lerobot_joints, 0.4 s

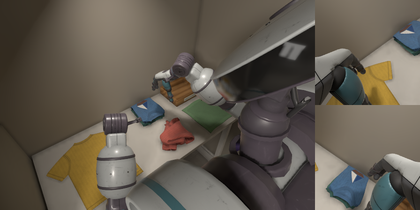R joints 36 35 -14 121 29 -94 27, 641 -262 1020, 0 0 -100, 100 2 0, 118, tips 21 -11 153, 30 127 154, 6 128 154. L joints 28 12 -24 122 4 -95 22, 600 66 934, 0 1 -100, -100 10 0, 79, tips 22 12 152, 21 -121 154, 8 -54 93. Torso joints 539. Base. Camera 1 269 1701, 58 -45 -68, -62 -78 -2
{"right_j1.pos": 35.8, "right_j2.pos": 35.2, "right_j3.pos": -14.3, "right_j4.pos": 121.2, "right_j5.pos": 29.4, "right_j6.pos": -94.3, "right_j7.pos": 27.2, "right_grip.pos": 99, "right_thumb_x.pos": 21.4, "right_thumb_y.pos": -11.2, "right_thumb_z.pos": 152.6, "right_index_x.pos": 29.9, "right_index_y.pos": 126.5, "right_index_z.pos": 154.5, "right_middle_x.pos": 5.7, "right_middle_y.pos": 128.0, "right_middle_z.pos": 154.5, "left_j1.pos": 28.0, "left_j2.pos": 11.5, "left_j3.pos": -23.6, "left_j4.pos": 121.8, "left_j5.pos": 3.6, "left_j6.pos": -95.3, "left_j7.pos": 22.0, "left_grip.pos": 67, "left_thumb_x.pos": 21.5, "left_thumb_y.pos": 12.2, "left_thumb_z.pos": 152.3, "left_index_x.pos": 21.3, "left_index_y.pos": -120.7, "left_index_z.pos": 154.2, "left_middle_x.pos": 8.5, "left_middle_y.pos": -54.2, "left_middle_z.pos": 92.9, "t1.pos": 539.0, "forward.pos": 0.0, "left.pos": 0.0, "turn_left.pos": 0.0}

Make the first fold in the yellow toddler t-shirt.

{"right_j1.pos": 37.2, "right_j2.pos": 33.7, "right_j3.pos": -17.9, "right_j4.pos": 118.8, "right_j5.pos": 31.9, "right_j6.pos": -90.4, "right_j7.pos": 21.3, "right_grip.pos": 73, "right_thumb_x.pos": 21.6, "right_thumb_y.pos": 5.4, "right_thumb_z.pos": 153.3, "right_index_x.pos": 29.8, "right_index_y.pos": 110.5, "right_index_z.pos": 154.9, "right_middle_x.pos": 5.8, "right_middle_y.pos": 110.2, "right_middle_z.pos": 154.5, "left_j1.pos": 28.1, "left_j2.pos": 13.9, "left_j3.pos": -26.4, "left_j4.pos": 123.3, "left_j5.pos": 3.6, "left_j6.pos": -95.9, "left_j7.pos": 26.1, "left_grip.pos": 48, "left_thumb_x.pos": 21.5, "left_thumb_y.pos": -1.6, "left_thumb_z.pos": 153.6, "left_index_x.pos": 21.6, "left_index_y.pos": -101.6, "left_index_z.pos": 154.3, "left_middle_x.pos": 8.4, "left_middle_y.pos": -54.0, "left_middle_z.pos": 92.7, "t1.pos": 538.7, "forward.pos": 0.0, "left.pos": 0.0, "turn_left.pos": 0.0}
